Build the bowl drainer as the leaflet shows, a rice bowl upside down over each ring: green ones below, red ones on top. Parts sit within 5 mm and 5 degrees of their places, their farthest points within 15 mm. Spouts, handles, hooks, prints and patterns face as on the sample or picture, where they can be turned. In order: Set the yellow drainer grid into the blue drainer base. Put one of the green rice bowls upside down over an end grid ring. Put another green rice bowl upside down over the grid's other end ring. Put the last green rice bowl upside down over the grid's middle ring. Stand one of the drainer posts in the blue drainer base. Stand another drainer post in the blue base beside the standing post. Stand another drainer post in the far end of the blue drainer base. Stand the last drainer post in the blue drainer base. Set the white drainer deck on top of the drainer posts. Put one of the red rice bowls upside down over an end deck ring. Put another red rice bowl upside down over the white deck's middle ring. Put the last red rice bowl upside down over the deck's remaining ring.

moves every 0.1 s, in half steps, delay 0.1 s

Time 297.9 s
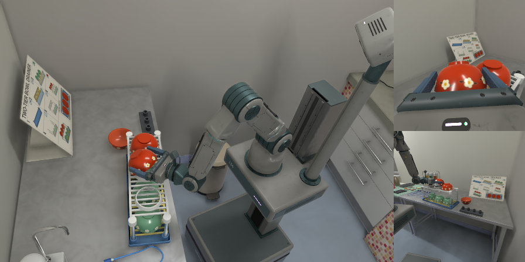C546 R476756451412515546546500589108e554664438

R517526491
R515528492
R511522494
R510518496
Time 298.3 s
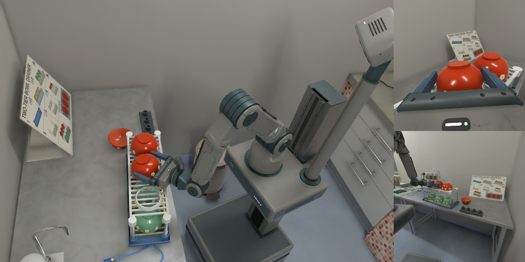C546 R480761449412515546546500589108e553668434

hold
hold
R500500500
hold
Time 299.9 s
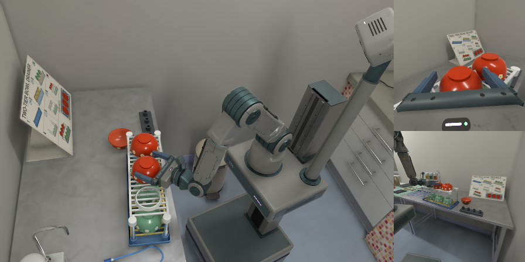C546 R481757448412515545546500589110e556665436

R487422506523490492500
R475420510539480488500
R469420519552474486500
R468430527560472484500
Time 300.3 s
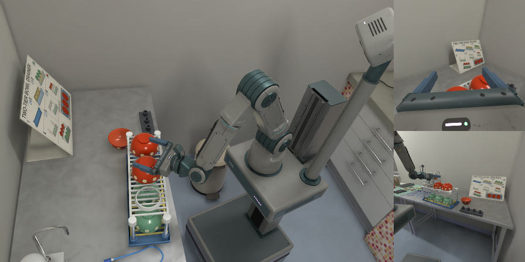C546 R478740450409513540537481591110e566654446

R471442531564470484500
R475456536565468486500
R479468546565468488500
R482480552567468487500
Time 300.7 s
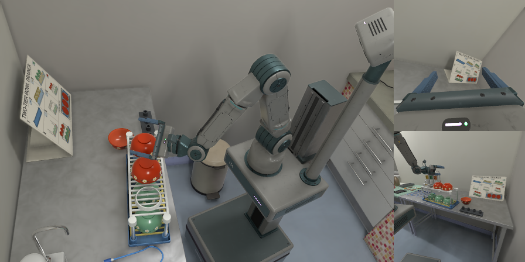C546 R471727456403509524513438577110e574648456

R485488555567468489500
R489498560567466491500
R490508564568466493500
R492516566568464497500
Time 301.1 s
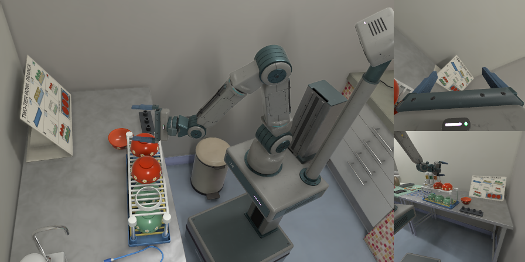C546 R468724469401510505492407537110e576646464

R495520568567464499500
R497524569567464501500
R497530571565462504500e447520533
R497536569564460506500
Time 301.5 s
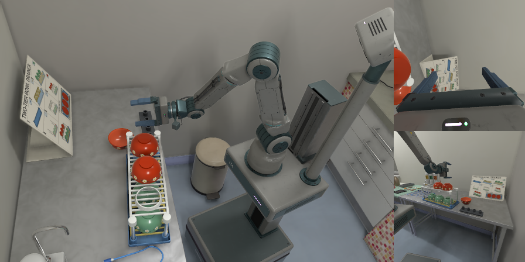C546 R467728484402514485489402484110e569648470

R495542568562460508500
R494546564558460511500
R494552562556460511500
R493558560553460512500
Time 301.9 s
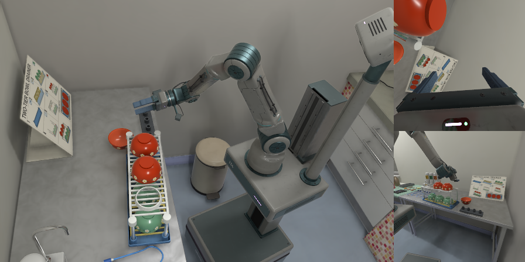C546 R466737499409520465506420440110e554656477

R491564556549460512500
R488572553547458515500
R486578549545458515500
R483586547541458514500
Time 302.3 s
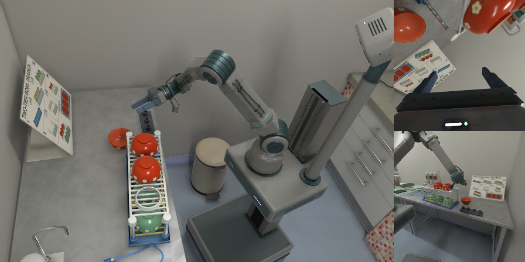C546 R464748510418528450530446422110e537671487

R483590543538458512500
R480600540536458512500
R477606536532458511500
R477612532530458509500
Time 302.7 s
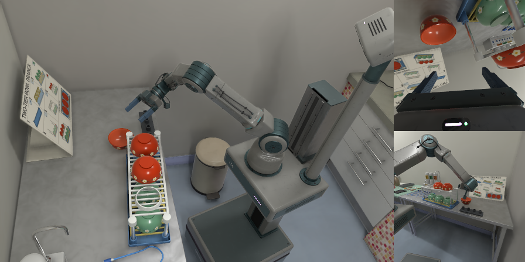C546 R460770521436539434563478426110e524691497

R476610528528460508500
R479592522521468507500
R484568517517476505500
R491540509511486504500
